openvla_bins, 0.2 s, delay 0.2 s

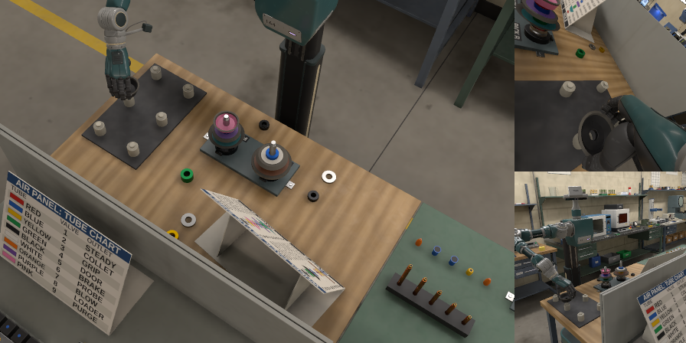R -424 -278 1976, -5 52 85, 13 85 -52, 75, tips 15 0 124, 21 90 125, 4 90 125, -13 85 122, -27 86 109. Base. Camera 2506, 4 -52 -85

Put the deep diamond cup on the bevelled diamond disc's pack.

160 136 109 129 115 108 160 128 128 128 128 128 128 128 128 128 128 128 128 128 128 128 128 128 128
